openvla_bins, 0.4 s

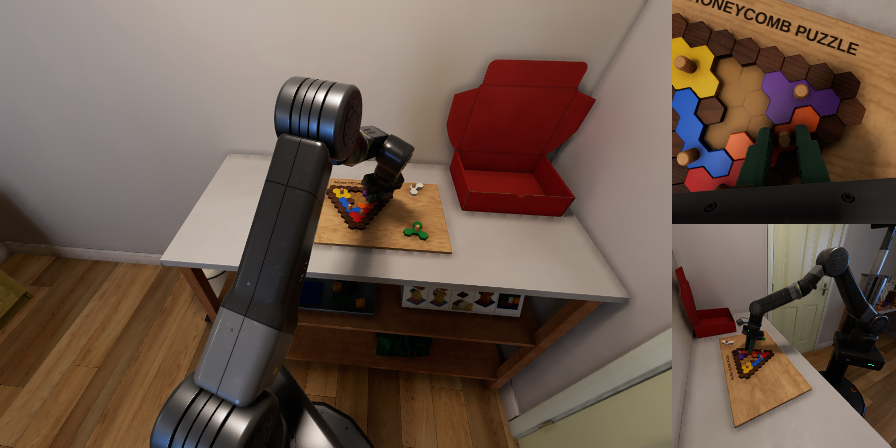R 123 -83 952, -12 40 91, 95 -22 23, 20. Camera 656, 0 -71 -71

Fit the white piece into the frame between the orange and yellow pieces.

134 110 114 128 133 133 65
